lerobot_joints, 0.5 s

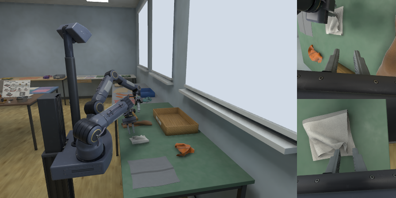R joints -50 96 39 44 -64 96 -3, 335 260 58, 13 -41 -90, -99 0 -14, 25. L joints 49 37 9 69 9 88 -43, 424 449 179, 0 -65 -76, 0 76 -65, 30. Torso joints 596. Base. Camera 198 -1098 688, 19 95 -25, 98 -20 0
{"right_j1.pos": -50.4, "right_j2.pos": 95.7, "right_j3.pos": 38.6, "right_j4.pos": 43.6, "right_j5.pos": -63.8, "right_j6.pos": 96.0, "right_j7.pos": -2.5, "right_grip.pos": 23, "left_j1.pos": 49.2, "left_j2.pos": 37.1, "left_j3.pos": 9.3, "left_j4.pos": 69.3, "left_j5.pos": 9.5, "left_j6.pos": 87.6, "left_j7.pos": -42.8, "left_grip.pos": 28, "t1.pos": 596.5, "forward.pos": 0.0, "left.pos": 0.0, "turn_left.pos": 0.0}

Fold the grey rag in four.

{"right_j1.pos": -40.4, "right_j2.pos": 85.2, "right_j3.pos": 41.9, "right_j4.pos": 58.9, "right_j5.pos": -61.7, "right_j6.pos": 88.7, "right_j7.pos": -1.8, "right_grip.pos": 37, "left_j1.pos": 49.0, "left_j2.pos": 36.9, "left_j3.pos": 9.2, "left_j4.pos": 69.6, "left_j5.pos": 9.2, "left_j6.pos": 87.2, "left_j7.pos": -42.7, "left_grip.pos": 28, "t1.pos": 596.4, "forward.pos": 0.0, "left.pos": 0.0, "turn_left.pos": 0.0}
